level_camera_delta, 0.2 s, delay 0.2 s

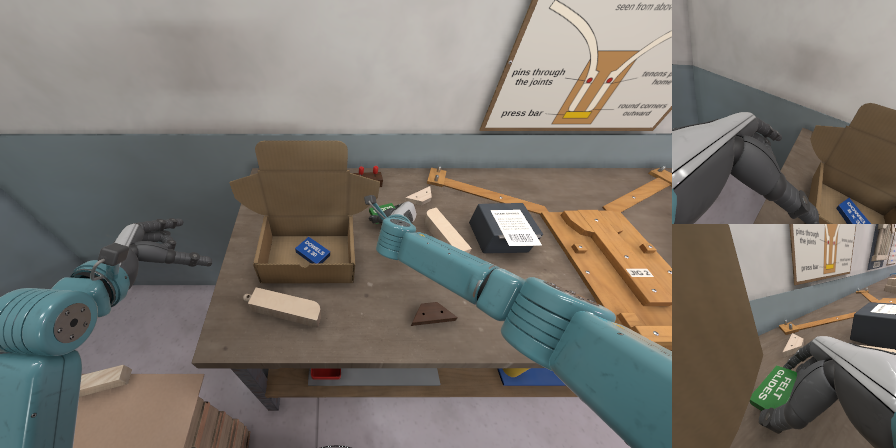R 133 566 550, -37 67 65, 87 0 49, 43, tips 15 8 124, 15 89 125, 6 44 66. L -259 402 322, 61 57 55, 67 0 -74, 72, tips 15 12 123, 16 -106 124, 6 -44 75. Base. Head 0 48. Camera 1383, 0 74 67, 100 0 0

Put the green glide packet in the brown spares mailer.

R502441463500500500485t500514499i501486500m500500497 L500500500500500500499t500500500i500500500m500500500 B500500500
